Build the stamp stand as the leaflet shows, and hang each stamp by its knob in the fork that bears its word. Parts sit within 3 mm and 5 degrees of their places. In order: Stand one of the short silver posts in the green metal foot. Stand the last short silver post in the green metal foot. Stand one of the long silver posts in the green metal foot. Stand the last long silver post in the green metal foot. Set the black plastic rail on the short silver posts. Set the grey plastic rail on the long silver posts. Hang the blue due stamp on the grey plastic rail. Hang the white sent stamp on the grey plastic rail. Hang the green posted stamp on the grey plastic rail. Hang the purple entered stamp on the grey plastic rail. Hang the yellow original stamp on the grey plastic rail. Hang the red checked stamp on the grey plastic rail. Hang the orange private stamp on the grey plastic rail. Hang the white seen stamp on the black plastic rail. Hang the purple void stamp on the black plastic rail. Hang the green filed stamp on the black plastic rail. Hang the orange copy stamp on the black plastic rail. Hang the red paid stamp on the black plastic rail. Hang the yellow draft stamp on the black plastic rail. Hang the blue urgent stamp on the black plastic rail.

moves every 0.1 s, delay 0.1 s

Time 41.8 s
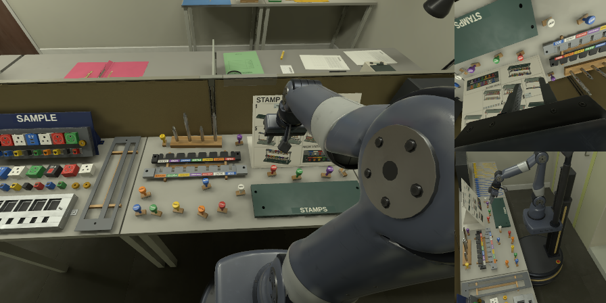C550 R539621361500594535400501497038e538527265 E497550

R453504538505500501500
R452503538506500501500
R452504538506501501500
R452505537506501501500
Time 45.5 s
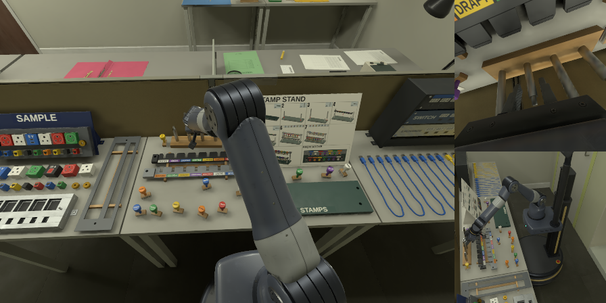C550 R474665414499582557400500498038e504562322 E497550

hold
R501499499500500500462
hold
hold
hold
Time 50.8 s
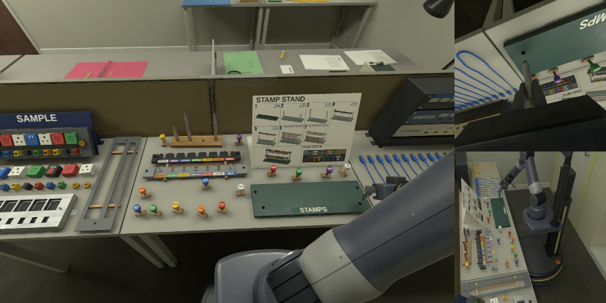C550 R625656334499582557400500499015e580540279 E497550

hold
hold
R499500499
R498500499
R497500500
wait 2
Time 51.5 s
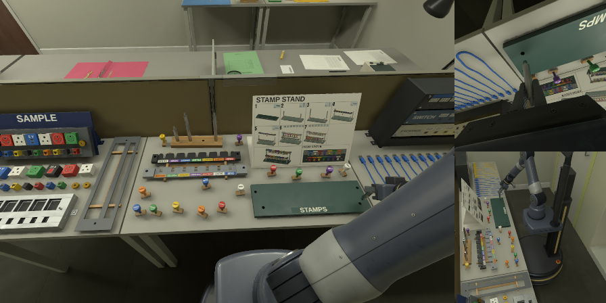C550 R625657334499582557400500499015e579540279 E497550

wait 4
R501507496
R502514493
R502513495
R500510498
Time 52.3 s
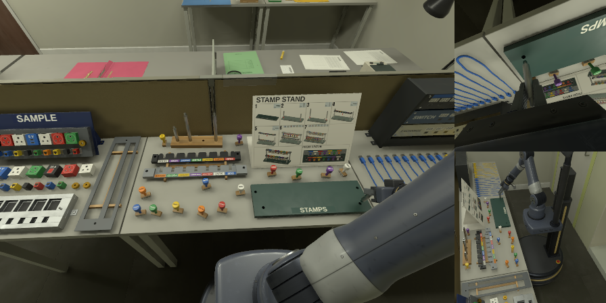C550 R625660333499582557400500499015e582542280 E497550

R500510500
R500510500
R500509499
R500506499
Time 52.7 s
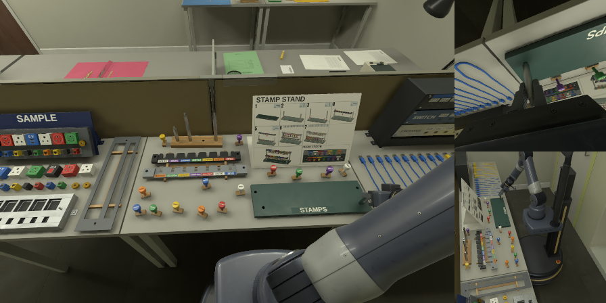C550 R625665332499582558400499499015e586544281 E497550

hold
hold
R500501499499500500523
hold
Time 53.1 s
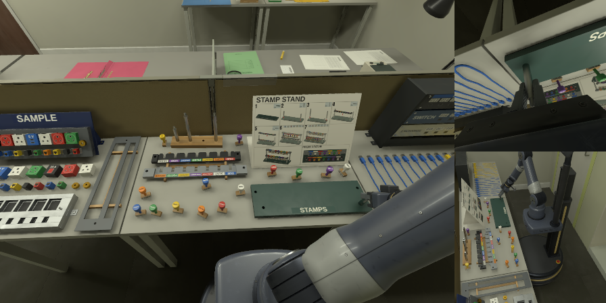C550 R625666332499582558400499499015e586545281 E497550

hold
hold
hold
hold
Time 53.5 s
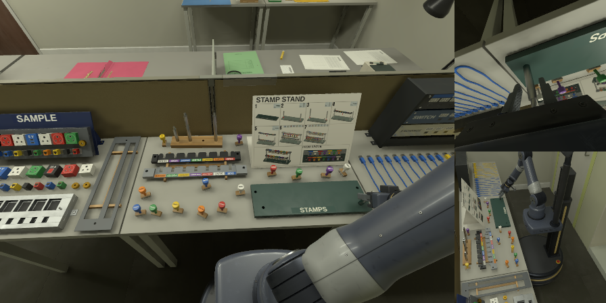C550 R625666332499582557400499499038e586545281 E497550

R499500500
hold
R499493501
R500482501
R500472507
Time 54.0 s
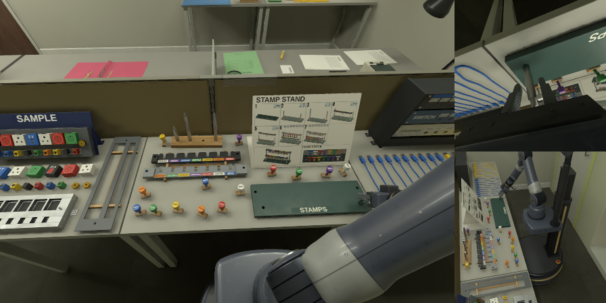C550 R625665332499582557400499499038e585544281 E497550

R500465517
R495461527
R489460533
R479461535500501500500
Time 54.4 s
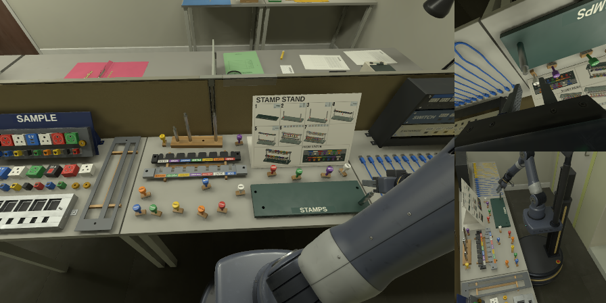C550 R625650339499582557400500499038e576538280 E497550

R470464535500502500500
R462471531500502500500
R455477527499502500500
R450482522499503500500
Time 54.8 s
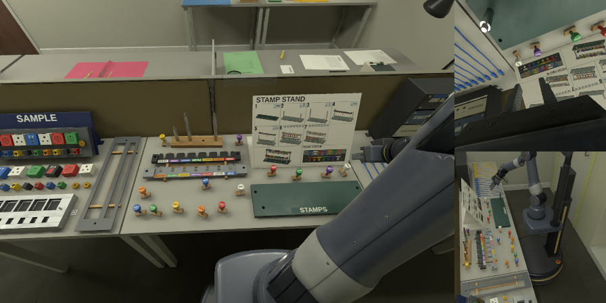C550 R612635355501582557400500501038e561533280 E497550

R447487519500503500500
R445491516500503501500
R444494514499503501500
R444497512499503500500
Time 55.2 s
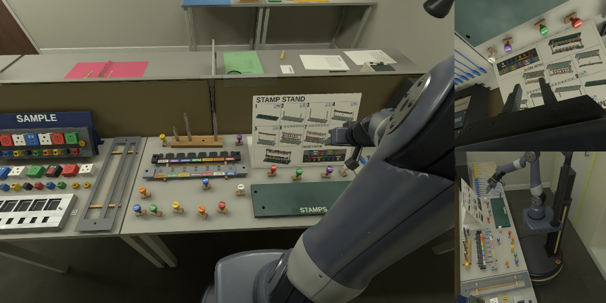C550 R589629364503583556400500506038e548529276 E497550

R443499511499503500500
R443501509499503501500
R444501509499503501500
R443502509499503501500
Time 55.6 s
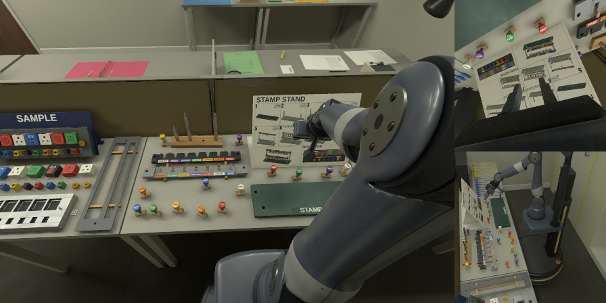C550 R564628370506584554401501510038e541528272 E497550

R442502510499503501500
R443502511499503501500
R444502513499503501500
R444501514
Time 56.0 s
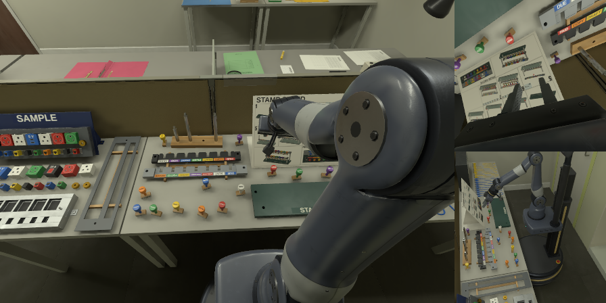C550 R538629374508585552401501515038e537529275 E497550

R444501515499502501500
R445500516499503501500
R445500518
R446500519500502501500
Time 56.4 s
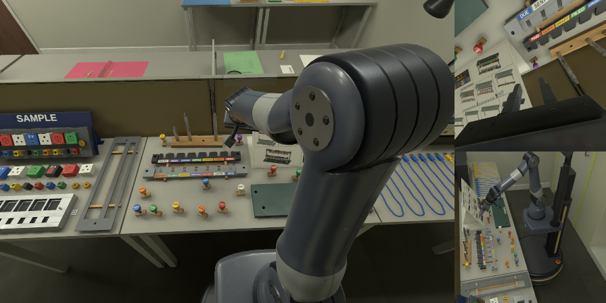C550 R510629382510585551402500519038e527532287 E497550

R446500520500502500500
R446500521499502500500
R447499522
R447499523500501501500
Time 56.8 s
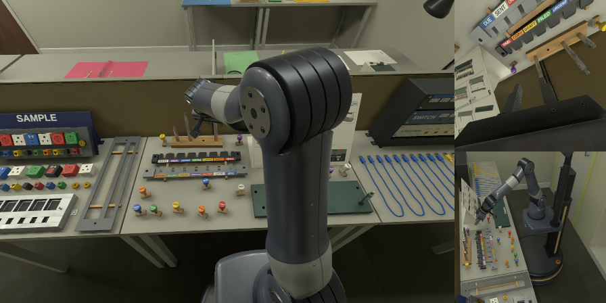C550 R489629391512586550402501522038e517537296 E497550

R447498524500501501500
R448498525500501501500
R448498527500501501500
R452497526
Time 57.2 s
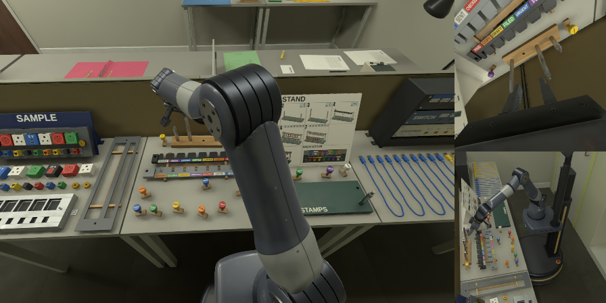C550 R462629403512586549403500524038e500553310 E497550

R458497524
R469499519501500500500
R482505511
R492505505
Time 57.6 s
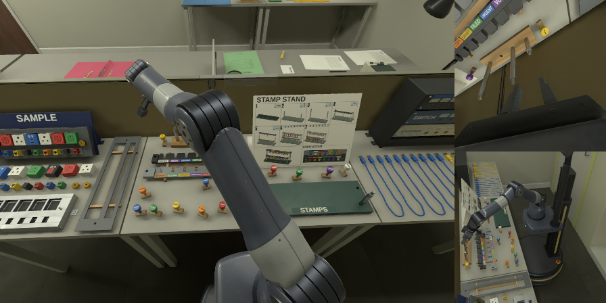C550 R447629412513587548403501525038e491566317 E497550

R498501501500500501500
hold
hold
hold
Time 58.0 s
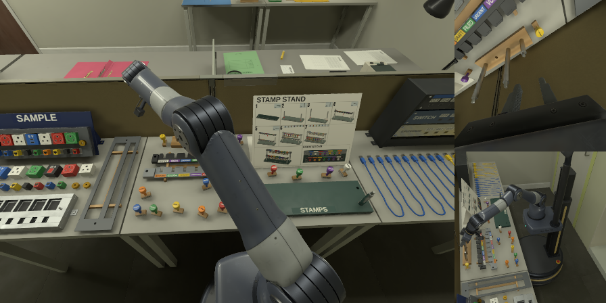C550 R445631413512587548403500525038e490569318 E497550

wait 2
R503499500
hold
R502498499
hold
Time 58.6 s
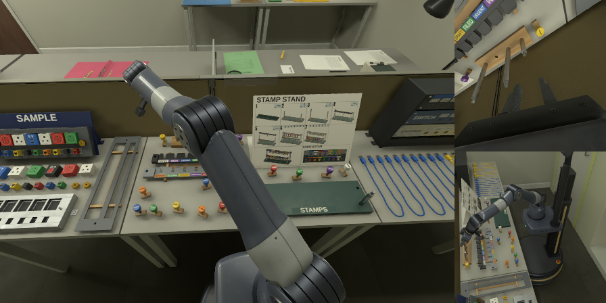C550 R445631413512587549403500525038e490568319 E497550

hold
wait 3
R502509500
R503520500
R503531500
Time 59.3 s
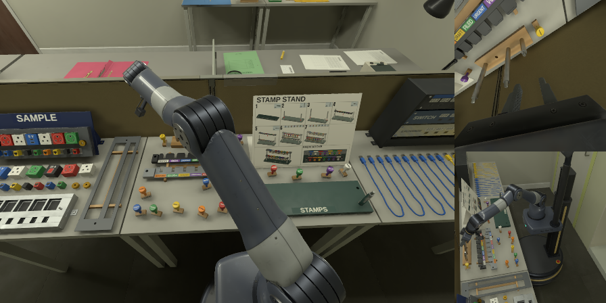C550 R446634413512587548403500525038e490569319 E497550

R501537499
R501540499
R501540499
R501539499
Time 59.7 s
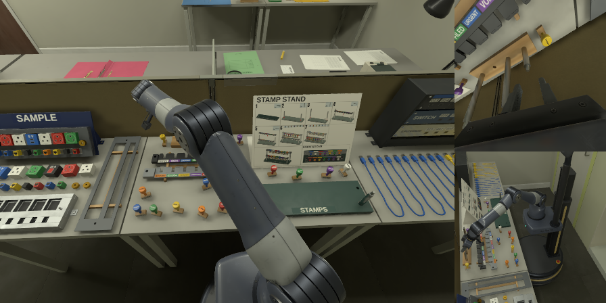C550 R446648414512587548403500525038e489573321 E497550

R501534499
R501524499
R501516499
R501507500
